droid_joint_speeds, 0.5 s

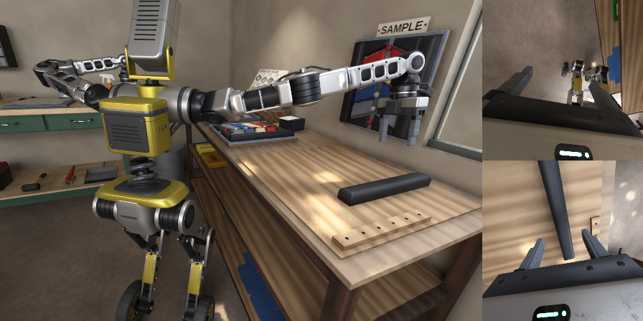R joints 49 115 -49 42 -91 101 -14, 42 -782 178, -13 -10 -99, -80 -58 16, 72. L joints 147 74 -122 128 -65 100 -129, 301 296 158, 0 0 -100, 0 -100 0, 110. Torso joints 327. Base. Camera -680 -462 364, 90 18 -39, 21 -98 3

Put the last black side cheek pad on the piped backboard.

[-0.21, -0.09, 0.17, -0.32, -0.03, -0.01, -0.14, 0.35, 0.00, 0.00, 0.00, 0.00, 0.00, 0.00, 0.00, 0.00, 0.000, 0.000, 0.000, 0.000]
